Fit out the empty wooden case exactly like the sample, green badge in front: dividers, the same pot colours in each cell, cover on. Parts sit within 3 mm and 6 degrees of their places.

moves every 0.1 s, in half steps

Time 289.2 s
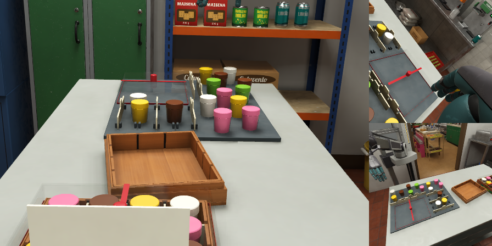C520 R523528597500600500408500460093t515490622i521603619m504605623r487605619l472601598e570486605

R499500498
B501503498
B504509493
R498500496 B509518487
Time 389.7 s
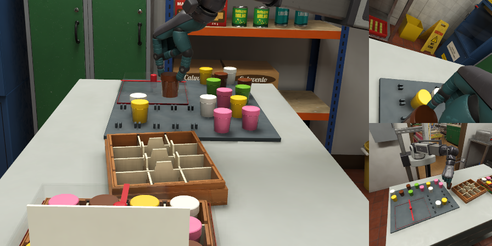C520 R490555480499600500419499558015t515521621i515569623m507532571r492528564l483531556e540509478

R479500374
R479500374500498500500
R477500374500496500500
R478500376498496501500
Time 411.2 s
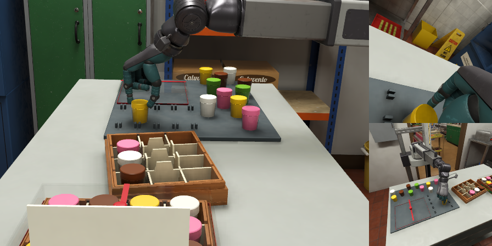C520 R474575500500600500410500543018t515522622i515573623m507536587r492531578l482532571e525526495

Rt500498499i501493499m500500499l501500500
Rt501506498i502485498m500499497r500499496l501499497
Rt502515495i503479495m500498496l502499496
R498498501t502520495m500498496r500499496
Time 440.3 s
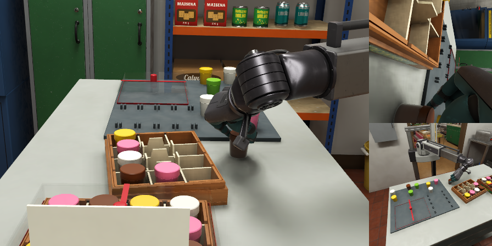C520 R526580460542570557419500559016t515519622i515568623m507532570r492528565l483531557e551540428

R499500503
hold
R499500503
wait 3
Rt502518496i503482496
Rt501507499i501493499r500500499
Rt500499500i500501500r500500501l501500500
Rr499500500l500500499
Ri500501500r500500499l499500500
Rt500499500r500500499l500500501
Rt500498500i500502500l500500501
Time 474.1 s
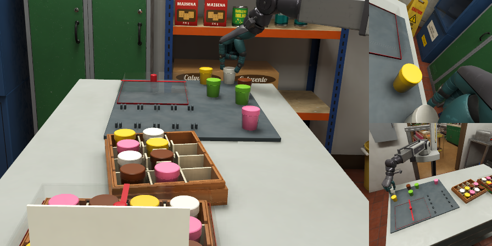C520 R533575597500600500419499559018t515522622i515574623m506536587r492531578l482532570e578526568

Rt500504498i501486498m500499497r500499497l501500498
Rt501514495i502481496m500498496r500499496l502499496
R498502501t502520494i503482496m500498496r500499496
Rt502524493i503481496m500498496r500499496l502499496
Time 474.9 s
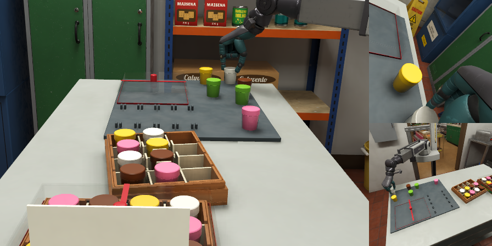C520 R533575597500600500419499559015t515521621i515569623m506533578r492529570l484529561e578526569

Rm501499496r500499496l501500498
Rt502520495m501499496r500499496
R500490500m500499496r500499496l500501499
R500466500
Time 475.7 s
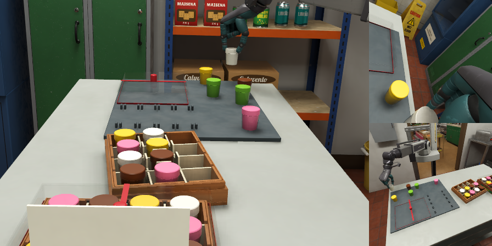C520 R532559594500600500419499559014t516521621i515569623m507532571r492528565l483530557e577514567

R486462423
R483480396
R481494382
R479498378499498498500
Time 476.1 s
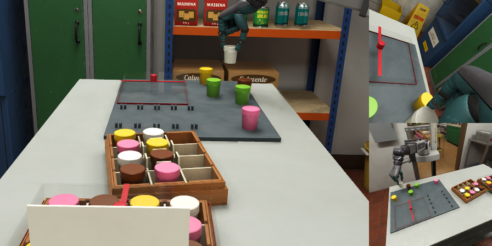C520 R529555571500600501419499559015t516521621i515569623m507533570r492529564l483531556e576509549

R478500376
R479500378
R481500377498498501500
R481500377
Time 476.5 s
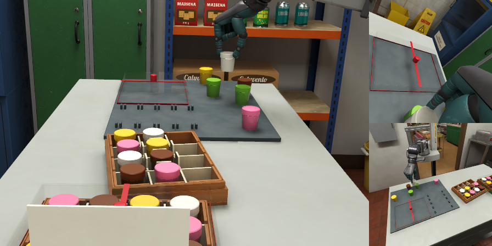C520 R525555544500600501419499558015t516521621i515569623m507533570r492529564l483531556e574509527

R479502378
R479502378
R479500378
R479500378498498501500
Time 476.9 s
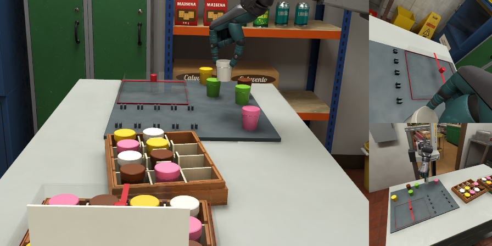C520 R521555517499600501418499558015t516521621i515569623m507533570r492529564l483531556e571510504

R479500378
R479500378
R479500378499498498500
R479500378
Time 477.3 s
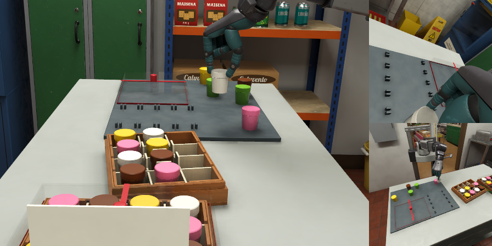C520 R517555490500600501418499557015t516521621i515569623m507533570r492529564l483531556e567509482

R479500378498498501500
R480500380498498501500
R482500379t500521494r499500498l501500501
R480500380497498499500
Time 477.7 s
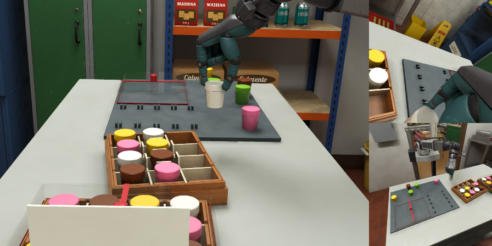C520 R513555464499600501417499556015t515521621i515569623m507533570r492529564l483531556e562509460

R479500378
R479500378t502520495
R480500380
R481502382498498501500
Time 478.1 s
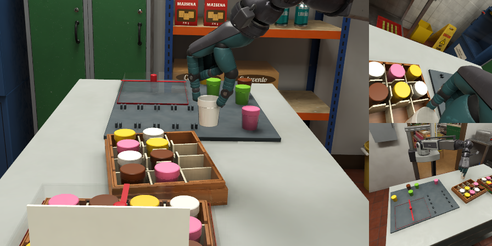C520 R509555436500600501417499556015t514521621i515569623m507533570r492529564l483531556e557509437

R483508392t502522494
R486520410
R489528435
R493532464
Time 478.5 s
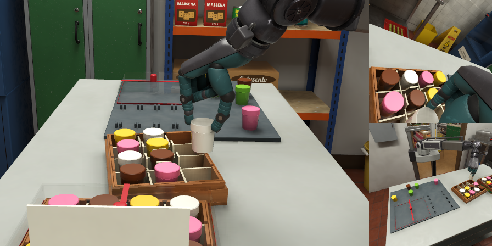C520 R506560419499600500417499556015t514521622i515569623m507533570r492529564l483531556e553512420

R497526488
R498512501
hold
R499498503
hold
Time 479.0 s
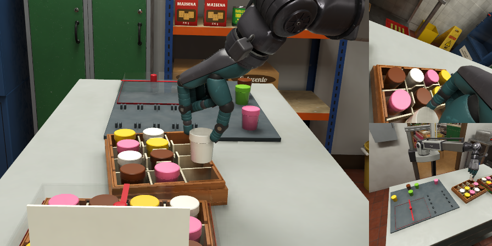C520 R506562418499600500417499555015t514521622i515569623m507533570r492529564l483531556e553515418

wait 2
R500498504
hold
R499498503t503522494
hold
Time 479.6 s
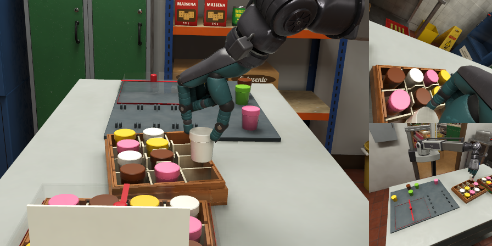C520 R506562418499600500417499555015t514521622i515569623m507533570r492529564l483531556e553515418

hold
R500512500
R499526498
R497540499
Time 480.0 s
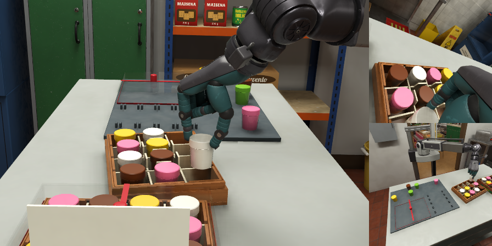C520 R506566417499600500417499555015t515521622i515569623m507533570r492529564l483531556e553517418

R497550499
R498548501
R499538503t502516496i502484497r500500499
R499524503t501506499i501495499l500500501
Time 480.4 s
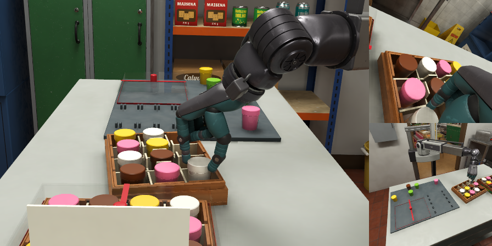C520 R506575417499600500417499555015t515520622i515569623m507533570r492529564l483531556e553526418

R501512502t500499500i500501500r499500500l499500500
R501504502r499500500l501500500
Rt500499500r500500499l501500500
Rt500499500i500501500r501500500l501500500
Rt500497500i500502500
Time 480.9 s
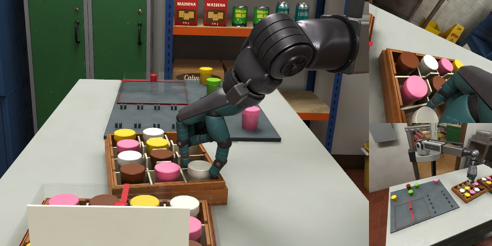C520 R506576417499600500417499555019t515518622i515572623m507533570r492529564l483531556e553527418

Rt500494500i500508500m500500504r500500503l500500502
Rt500495500i500508500m500501505l500499506
Rt500498500i500505500m499502511r499501508l500500510
R499492503t500501500m499501506l500500506
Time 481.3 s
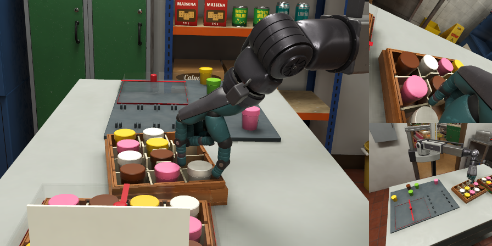C520 R506576417499600500417499555028t515514622i515579623m507534578r492529571l482530563e553527418

R499470503t500502500l500501504
R499450512t500499500i500502500m500502507r500502505l500502507
R501444537t500499500r500501503
R502450569m500501505r500501503l500501504
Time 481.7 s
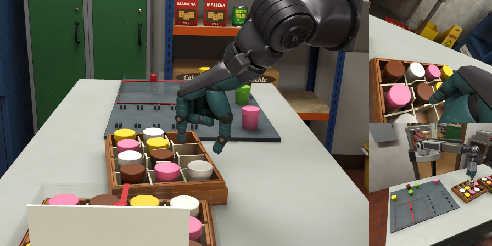C520 R506566422499600500417499555030t515514622i515581623m507536585r492531577l482532569e553519421

R503468601m500501502r500500501l500501502
R506484622
R507496630l500500501
R506498633
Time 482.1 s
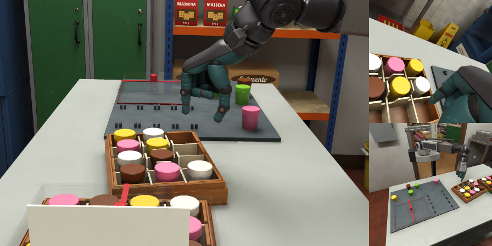C520 R507563448499600499417500555030t515514622i515582623m507536587r492531578l482532570e556516442

R506500633502502499500
R505500631
R505500631
R505500631
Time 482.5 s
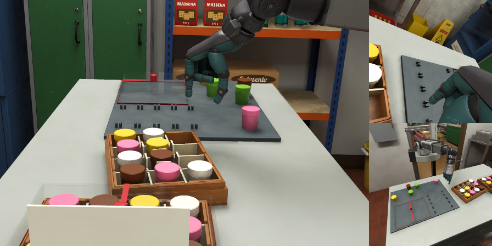C520 R509563477500600500417500556030t515514622i515582623m507536587r492531578l482532570e558516466

R505500631500502500500
R506500633
R505500631
R507500630502502499500
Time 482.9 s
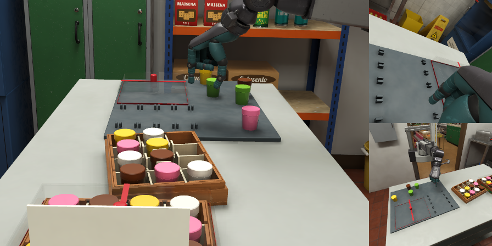C520 R510563505500600499417500556030t515514622i515582623m507536587r492531578l482532570e560516490

R508500632
R506500633501502502500
R505500631501502502500
R505500631502502499500
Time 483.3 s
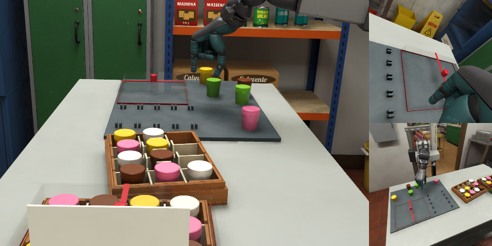C520 R511563533500600499418500557030t515514622i515582623m507536587r492531578l482532570e561516513

R505500631502502499500
R507500630
R507500630
R504500629502502499500
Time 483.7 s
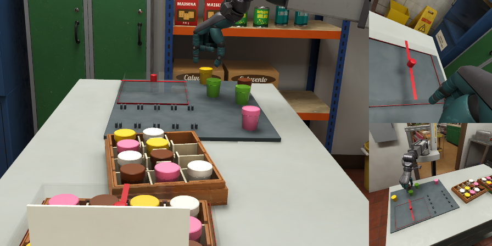C520 R513563562500600500418500558030t515514622i515582623m507536587r492531578l482532570e561516537

R504502629
R507506624501502502500
R505512611501502502500
R504518588
